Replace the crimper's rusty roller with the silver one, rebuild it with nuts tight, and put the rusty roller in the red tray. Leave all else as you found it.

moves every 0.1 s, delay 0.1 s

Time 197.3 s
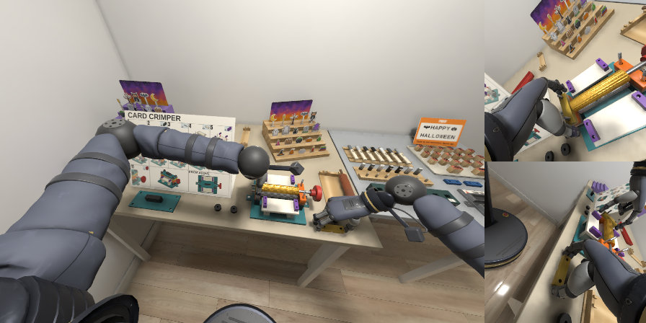C542 R573628312500600500401500514070t515503624i524588625m506588625r490540566l478539559e629587241 L514609342502600499486500401084t515503624i524404626m507404625r490459562l478460556e430554329

Rt500520499i499490500m500493499r500500497l501500497 Lr500500502
Rt501526498i499487500m499489499 L500498500r500500502l500500502
Rr500500497l501500497 L500490500r500500502l500500502
Rt502525498i499485499m500487498r500500497 L498480500e497487499
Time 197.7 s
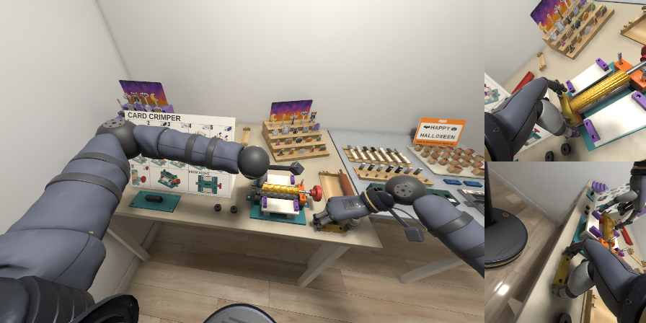C542 R573628312500600500401500514067t515505624i524587625m506587625r490540563l479539557e629587241 L514609342502600499486500401084t515503624i524404626m507404625r490459564l478460558e430553328

Rr500500497l500500498 L490472499r500501501e490481496
R500499500i499486499r500500497l500500498 L480470499t500496500i500503500m500504500l501501501
R500495500 L463480499t500488500i500511500m500512500
R499489500t502526498m499489499r500501498l500501498 L448492499t500488500i500511500m500512500
